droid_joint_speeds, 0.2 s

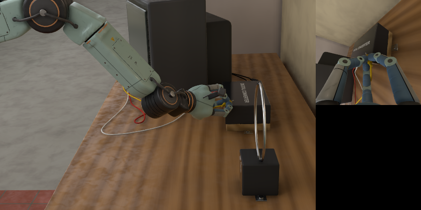R joints -2 61 71 -60 -47 -145, 751 190 90, 69 66 -30, -22 -21 -95, 5, tips 0 -9 144, 11 0 145, -12 0 145. Torso joints 252. Base. Camera 659 -1069 569, -7 93 -35, 100 6 -6

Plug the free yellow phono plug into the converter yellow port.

[0.01, 0.05, 0.01, 0.16, -0.12, -0.14, 0.95, 0.000, -0.024, 0.005, 0.036, 0.005, 0.010, -0.037, 0.008, 0.010, 0.000, 0.000, 0.000, 0.00]
